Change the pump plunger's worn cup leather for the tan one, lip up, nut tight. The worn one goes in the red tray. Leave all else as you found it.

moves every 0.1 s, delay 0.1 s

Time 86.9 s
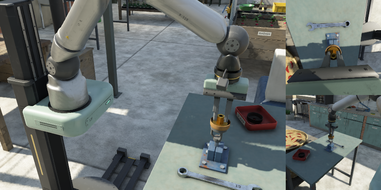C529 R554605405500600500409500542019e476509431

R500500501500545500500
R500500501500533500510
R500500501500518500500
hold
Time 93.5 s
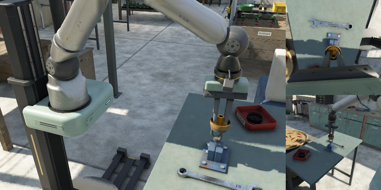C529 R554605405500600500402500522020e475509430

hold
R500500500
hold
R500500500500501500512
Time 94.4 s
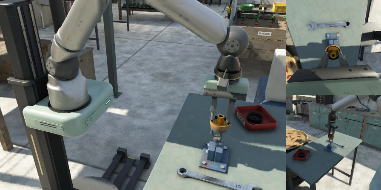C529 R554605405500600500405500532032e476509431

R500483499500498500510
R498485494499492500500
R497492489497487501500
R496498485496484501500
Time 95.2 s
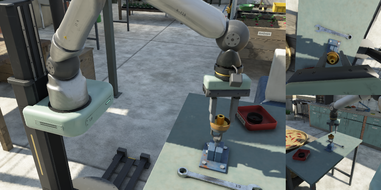C529 R552601396501600492400500497042e473508429

R497509483496483499500
R497509484496483499500
R497510485496482499500
R497511485495482499500e494502490
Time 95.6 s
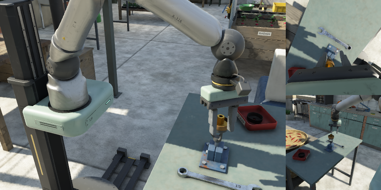C529 R551605389504599487405500470042e472509426

R498512486496482498500
R499514488496483498500
R499514489496483498500
R499515491497482497500
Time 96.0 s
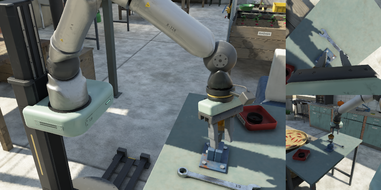C529 R550611383511598482416500446042e469510422

R499516492497482497500
R500517494497483497500
R501517495497483497500
R500517495497482497500
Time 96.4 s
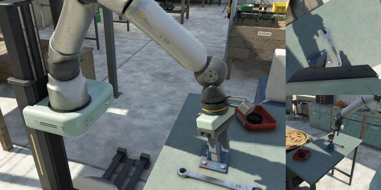C529 R550618379520596482434500425042e467512417

R501518498498482496500
R501517499498483496500
R501516499498485497500
R501513500499489498500
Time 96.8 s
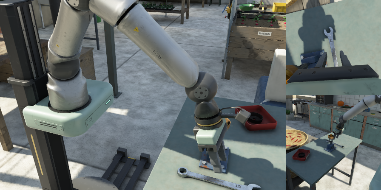C529 R550625378529594485456500410042e465515411

R500510501500493498500
R499506500
R500502500500499500500
hold
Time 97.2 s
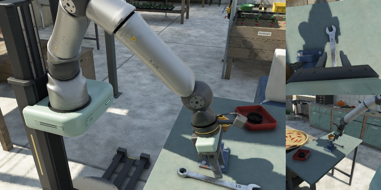C529 R550629378533594488464500407042e464517407

hold
R500508500
R500517501
R501521501
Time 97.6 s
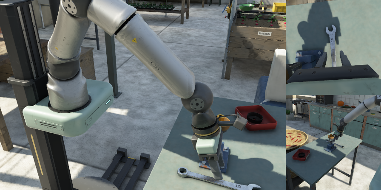C529 R550631379533594488465500406042e464518407

R500519501
R500514500
R500510500
R500506500
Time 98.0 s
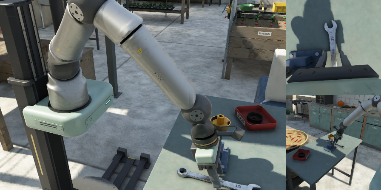C529 R551639379533594488465500406042e468522406

R500504500
hold
R500500500
R500500500500500500460
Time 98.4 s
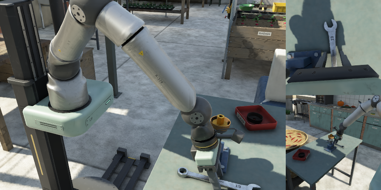C529 R551640379533594488465500406042e469523405

R500500500500500500460
R500500500500500500460
R500500500500500500481
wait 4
R500488500500499500500e492496498
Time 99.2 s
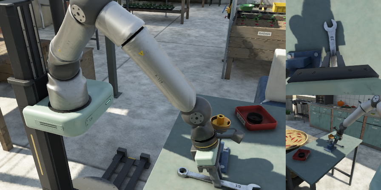C529 R551640379533594488465500406020e469523405

R499476501500497500500e484490498
R494462503500493500500e474484500
R489453506500489500500e465480501
R482450509500488500500e460478504
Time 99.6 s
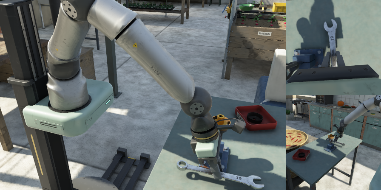C529 R550631380533594490470500405020e463519405

R475453512500488500500e457477508
R470457516500487500500
R465460518500487500500
R463464519500487500500
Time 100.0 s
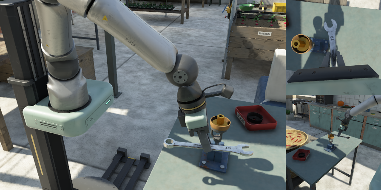C529 R539610385534594495488500401020e445508408

R462469520501488500500
R467480519501490500500
R475492517500492500500
R488506514500493500500
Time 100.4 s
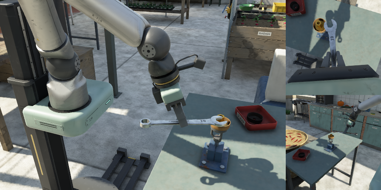C529 R524597393535594502505500400020e427500417

R498516509501495500500e499506489
R505516506501497500500e506507487
R508511505e509505492
R506505503
